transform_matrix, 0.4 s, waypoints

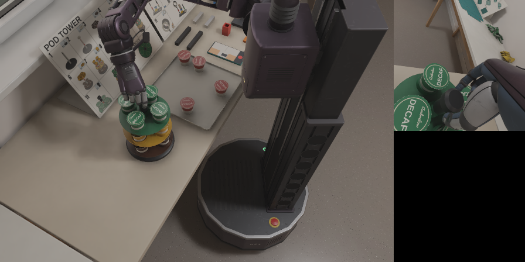R 416 88 227, -1 -1 -100, -38 92 0, 24, tips 12 14 104, 14 63 105, 6 38 59, -8 35 52, -18 34 47. Base. Camera 261 708 999, 0 -55 -83, -100 0 0
matrix: -0.923 -0.385 -0.010 0.416 -0.385 0.923 -0.007 0.088 0.012 -0.003 -1.000 0.227; gripper: 0.024; thumb: 0.012 0.014 0.104; index: 0.014 0.063 0.105; middle: 0.006 0.038 0.059; ring: -0.008 0.035 0.052; little: -0.018 0.034 0.047
base: 0.000 0.000 0.000

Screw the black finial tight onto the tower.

matrix: -0.923 -0.385 -0.010 0.417 -0.384 0.923 -0.008 0.088 0.012 -0.003 -1.000 0.227; gripper: 0.006; thumb: 0.001 0.028 0.104; index: 0.026 0.049 0.104; ring: -0.009 0.035 0.051
